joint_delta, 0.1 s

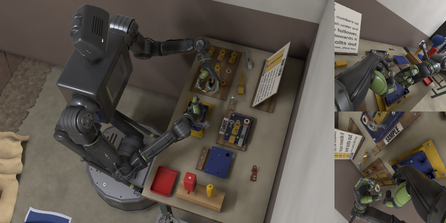R joints 25 10 -48 98 59 -61 120, 385 159 112, -15 99 2, 29 6 -96, 18, tips 17 24 106, 17 70 107, 6 44 74, -10 40 66, -22 39 60. L joints -3 21 16 105 86 -78 8, 397 192 122, -16 -89 -43, -98 18 1, 10, tips 18 -30 106, 18 -65 107, 6 -44 65, -10 -43 57, -22 -41 52. Torso joints 441. Base. Camera 669 -725 1755, -22 42 -88, 94 33 -7

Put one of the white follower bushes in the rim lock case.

R478507494490535572523499t500500501i500500500m500500500r500500499l500500500 L500500500498500500498490t500498499i500503499m500500500r500500500l500500500 T501 B500500500
